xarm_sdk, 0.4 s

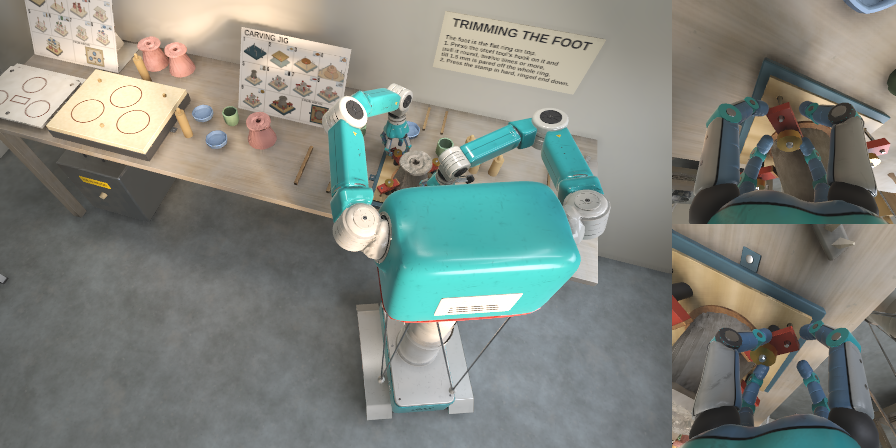R 311 -8 88, 12 7 -99, -75 66 -5, 44, tips 0 -27 122, 31 0 123, 0 31 123, -35 0 124. L 528 85 87, -12 -5 -99, 74 -67 -6, 45, tips 0 31 123, 31 0 123, 0 -27 122, -34 0 124. Base. Camera -471 360 1256, 52 -3 -86, -7 -100 0
right.set_servo_cartesian([311.4, -8.2, 88.2, -177.4, 7.8, -130.9])
right.set_gripper_position(299)
right.move_thumb(0.0, -26.7, 122.0)
right.move_index(31.4, 0.0, 123.4)
right.move_middle(0.0, 31.0, 123.1)
right.move_ring(-34.9, 0.0, 124.0)
left.set_servo_cartesian([528.2, 85.1, 87.3, -176.8, 6.9, 48.5])
left.set_gripper_position(303)
left.move_thumb(0.0, 31.1, 123.1)
left.move_index(31.3, 0.0, 122.9)
left.move_middle(0.0, -27.3, 122.3)
left.move_ring(-34.2, 0.0, 123.7)
base.move(0.0, 0.0, 0.0)

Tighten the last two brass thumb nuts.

right.set_servo_cartesian([313.2, -9.8, 87.6, -184.2, 6.8, -185.5])
right.set_gripper_position(330)
right.move_thumb(0.0, -30.6, 123.0)
right.move_index(31.5, 0.0, 123.3)
right.move_middle(0.0, 30.9, 122.9)
right.move_ring(-28.4, 0.0, 122.5)
left.set_servo_cartesian([527.7, 86.5, 86.2, -183.3, 7.0, -5.4])
left.set_gripper_position(327)
left.move_thumb(0.0, 30.8, 122.8)
left.move_index(30.5, 0.0, 122.8)
left.move_middle(0.0, -31.0, 123.3)
left.move_ring(-29.4, 0.0, 122.6)
